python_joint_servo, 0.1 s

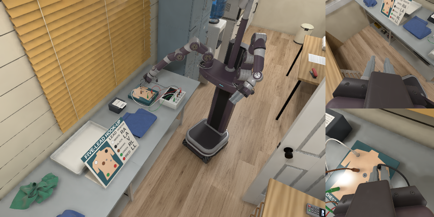R joints 47 55 67 16 71 11 -83, 497 -594 866, 56 -32 -76, -50 -86 0, 11. L joints 40 2 -2 128 65 41 -121, 430 325 1255, 70 -18 -69, -45 -86 -24, 28. Torso joints 810. Base. Camera 1555 780 2253, -50 -50 -70, -73 68 4
right.servo_j([0.818, 0.952, 1.170, 0.273, 1.240, 0.200, -1.457])
right.gripper.move(0.011)
left.servo_j([0.697, 0.039, -0.029, 2.231, 1.134, 0.710, -2.113])
left.gripper.move(0.028)
torso.move(0.810)
base.move(0.000, 0.000, 0.000)

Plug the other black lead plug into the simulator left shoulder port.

right.servo_j([0.817, 0.979, 1.164, 0.252, 1.244, 0.199, -1.460])
right.gripper.move(0.000)
